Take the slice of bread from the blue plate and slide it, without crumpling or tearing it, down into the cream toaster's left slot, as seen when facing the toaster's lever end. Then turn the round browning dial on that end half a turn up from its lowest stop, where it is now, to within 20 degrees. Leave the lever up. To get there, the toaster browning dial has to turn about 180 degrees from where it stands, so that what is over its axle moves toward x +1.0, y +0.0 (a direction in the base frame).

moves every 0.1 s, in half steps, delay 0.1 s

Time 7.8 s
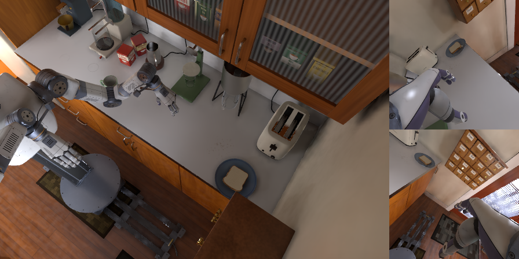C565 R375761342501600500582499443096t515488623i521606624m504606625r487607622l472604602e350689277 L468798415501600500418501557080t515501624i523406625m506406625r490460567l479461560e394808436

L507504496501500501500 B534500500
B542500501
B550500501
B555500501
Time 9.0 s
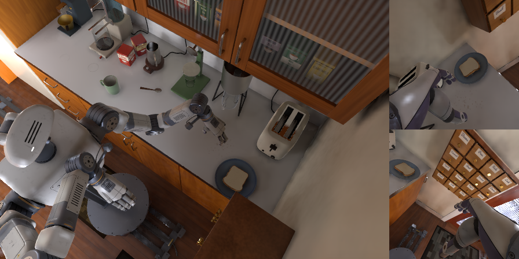C565 R438761300500600500583500444096t515488623i521606624m504606625r487607622l472604602e412689235 L530798374500600500417500556080t515501624i523406625m506406625r490460567l479461560e456808394

B559500500
B552500500
B546500501
B537500501
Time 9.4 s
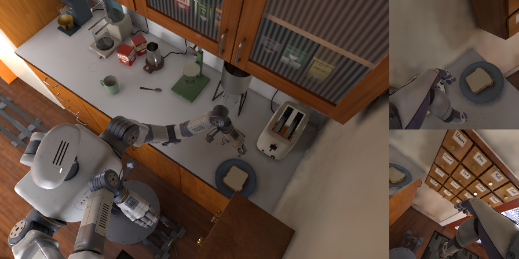C565 R458761286500600500583500444096t515488623i521606624m504606625r487607622l472604602e431689222 L550798360500600500417499556080t515501624i523406625m506406625r490460567l479461560e475808381

B530499500
B521499500
B511501500
hold
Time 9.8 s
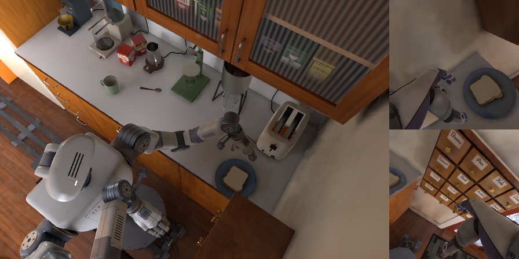C565 R465761280500600500583500444096t515488623i521606624m504606625r487607622l472604602e439689216 L558798355500600500417499556080t515501624i523406625m506406625r490460567l479461560e483808375

hold
hold
hold
hold
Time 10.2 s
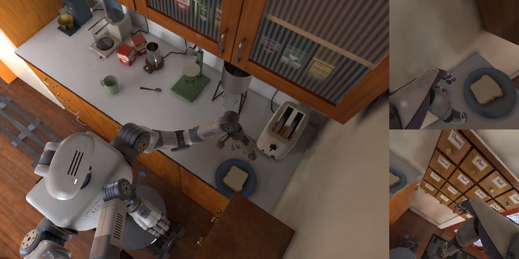C565 R464761282500600500583500444096t515488623i521606624m504606625r487607622l472604602e439689216 L557798356500600500417500556080t515501624i523406625m506406625r490460567l479461560e483808375

hold
hold
hold
hold
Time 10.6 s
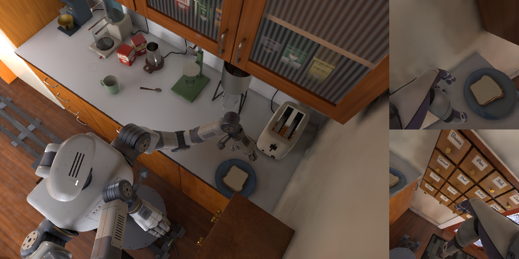C565 R465761281500600500583500444096t515488623i521606624m504606625r487607622l472604602e439689216 L557798356500600500417500556080t515501624i523406625m506406625r490460567l479461560e483808375

hold
L504514489503500503500e495498512
L504532478504500507500e490496522
L505552466506498510500e491500511
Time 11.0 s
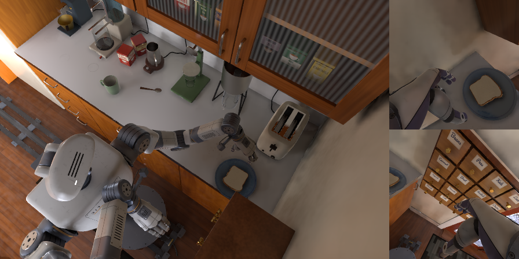C565 R465761281500600500583500444096t515488623i521606624m504606625r487607622l472604602e439689216 L558801353497600502417497556080t515501624i523406625m506406625r490460567l479461560e482807378

L508566455509498513500
L509578444512498516500
L510584438513498518500
L508582442512498516500
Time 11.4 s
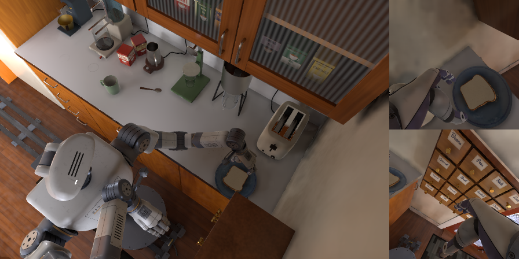C565 R465761281500600500583500444096t515488623i521606624m504606625r487607622l472604602e439689216 L559817342485598510418482554080t515501624i523406625m506406625r490460567l479461560e482808374

L509570452509498513500
L505550466506498510500
L503532479504500507500
L501516489
